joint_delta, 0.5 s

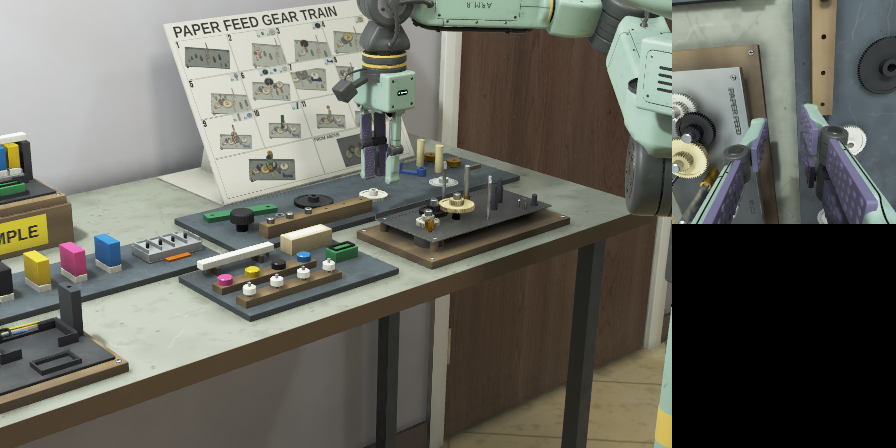R joints 48 110 -79 109 -67 94 -22, 661 83 87, -2 0 -100, 100 -7 -2, 29. Torso joints 552. Base. Camera -505 1156 570, 72 -61 -34, -64 -77 1

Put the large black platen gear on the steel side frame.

R364483414298454490513500
